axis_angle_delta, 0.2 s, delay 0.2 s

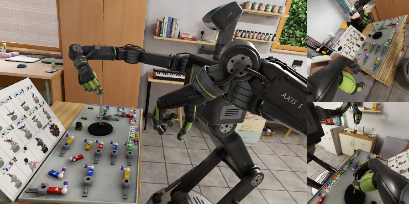R 498 -208 223, -54 5 -84, 9 100 0, 8, tips 15 35 124, 24 58 126, 6 57 125, -10 40 66, -21 39 60. L 364 328 310, 0 0 -100, -70 71 -1, 31, tips 15 -24 125, 24 -70 126, 6 -70 125, -10 -40 66, -21 -39 59. Base. Camera 558 697 547, -32 -87 -37, -95 30 11

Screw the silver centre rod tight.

right position: 0.0 0.0 -0.1; rotation: -0.01 0.01 -1.00 7.8; gripper: 0.0; thumb: 0.3 2.7 -1.2; index: -0.3 -1.6 -0.6; middle: -0.1 -1.3 -0.6; ring: 0.0 0.0 -0.3; little: 0.0 0.0 -0.3
left position: 0.0 0.0 0.0; thumb: 0.0 0.0 0.0; index: 0.1 0.0 0.0; middle: 0.0 -0.1 0.0; ring: 0.0 0.0 0.0; little: -0.1 0.0 -0.1
base: 0.0 0.0 0.0
